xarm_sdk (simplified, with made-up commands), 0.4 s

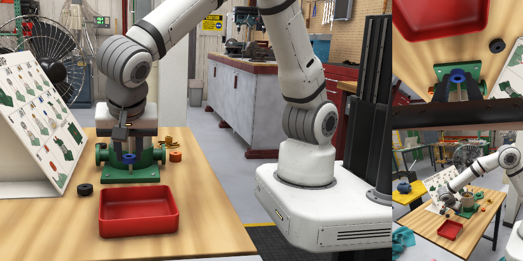R 535 145 82, -1 -50 -87, 100 -1 0, 28. Camera 516 869 319, -16 -96 -25, -99 15 3
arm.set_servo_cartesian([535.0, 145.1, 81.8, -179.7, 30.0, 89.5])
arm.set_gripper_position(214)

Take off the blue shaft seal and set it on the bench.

arm.set_servo_cartesian([535.4, 146.1, 19.5, -179.9, 29.8, 89.9])
arm.set_gripper_position(0)
